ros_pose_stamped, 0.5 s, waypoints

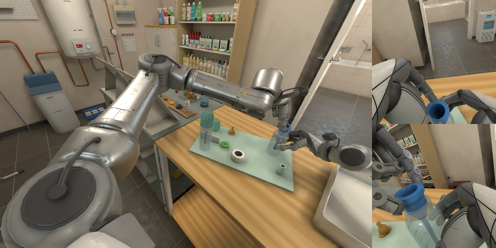R 724 62 79, -13 80 -58, 99 17 2, 49, tips 13 18 134, 26 83 136, 7 84 135, -11 81 131. L 724 67 167, 6 -43 -90, -99 -13 -1, 21, tips 14 -24 134, 16 -73 135, 7 -48 67, -11 -47 60. Base. Camera 122 58 500, 61 54 -58, 66 -75 0
right_pose: {position: {x: 0.7235, y: 0.0625, z: 0.0791}, orientation: {x: -0.571, y: -0.682, z: -0.301, w: 0.344}}
right_gripper: {position: 0.0490}
right_thumb: {thumb_x: 0.0133, thumb_y: 0.0183, thumb_z: 0.1342}
right_index: {index_x: 0.0255, index_y: 0.0831, index_z: 0.1355}
right_middle: {middle_x: 0.0068, middle_y: 0.0839, middle_z: 0.1353}
right_ring: {ring_x: -0.0106, ring_y: 0.0805, ring_z: 0.1313}
left_pose: {position: {x: 0.7239, y: 0.0673, z: 0.1671}, orientation: {x: 0.733, y: -0.643, z: 0.169, w: 0.144}}
left_gripper: {position: 0.0207}
left_thumb: {thumb_x: 0.0142, thumb_y: -0.0237, thumb_z: 0.1339}
left_index: {index_x: 0.0162, index_y: -0.0728, index_z: 0.1354}
left_middle: {middle_x: 0.0069, middle_y: -0.0484, middle_z: 0.0675}
left_ring: {ring_x: -0.0112, ring_y: -0.0470, ring_z: 0.0601}
base: {forward: 0.0000, left: 0.0000, turn_left: 0.000}

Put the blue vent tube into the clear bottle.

right_pose: {position: {x: 0.7234, y: 0.0628, z: 0.0769}, orientation: {x: -0.570, y: -0.683, z: -0.301, w: 0.343}}
right_gripper: {position: 0.0342}
right_thumb: {thumb_x: 0.0103, thumb_y: 0.0344, thumb_z: 0.1317}
right_index: {index_x: 0.0243, index_y: 0.0747, index_z: 0.1345}
right_middle: {middle_x: 0.0070, middle_y: 0.0769, middle_z: 0.1333}
right_ring: {ring_x: -0.0113, ring_y: 0.0787, ring_z: 0.1305}
left_pose: {position: {x: 0.7243, y: 0.0673, z: 0.1514}, orientation: {x: 0.734, y: -0.642, z: 0.169, w: 0.144}}
left_gripper: {position: 0.0055}
left_thumb: {thumb_x: 0.0132, thumb_y: -0.0348, thumb_z: 0.1314}
left_index: {index_x: 0.0178, index_y: -0.0614, index_z: 0.1323}
left_middle: {middle_x: 0.0069, middle_y: -0.0484, middle_z: 0.0679}
left_ring: {ring_x: -0.0112, ring_y: -0.0463, ring_z: 0.0605}
